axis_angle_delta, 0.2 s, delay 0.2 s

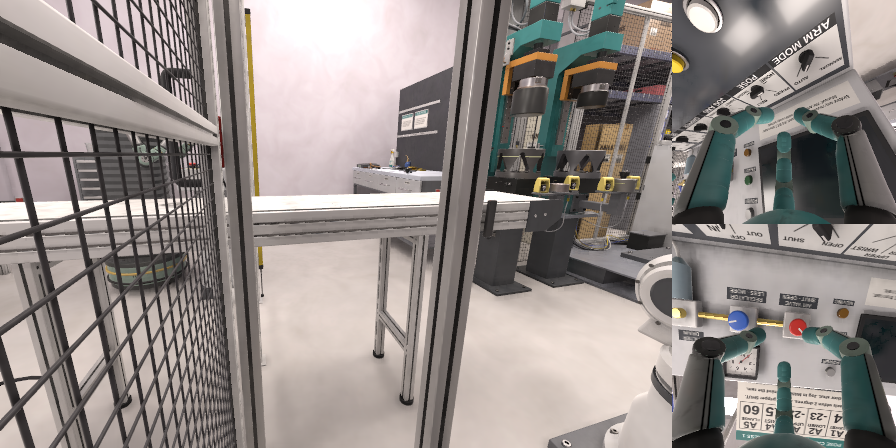R 564 -154 1087, 95 -1 -31, 14 92 37, 48, tips 0 -32 146, 28 16 147, -27 16 146. L 555 209 1053, 54 -17 -82, 13 98 -11, 27, tips 0 22 147, 19 -11 147, -19 -11 147. Base. Camera 903 -2443 1014, 25 94 -24, 97 -26 1

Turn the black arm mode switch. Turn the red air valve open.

right position: 5.1 2.8 -1.3; rotation: -0.40 -0.90 0.17 17.0; gripper: 4.7; thumb: 0.0 0.0 0.0; index: 0.0 0.0 0.0; middle: 0.0 0.0 0.0
left position: 3.3 3.8 -5.7; rotation: 0.40 0.56 -0.73 43.1; gripper: 2.8; thumb: 0.0 0.0 -0.1; index: 0.0 0.0 0.0; middle: 0.0 0.0 0.0
base: 0.0 0.0 0.0
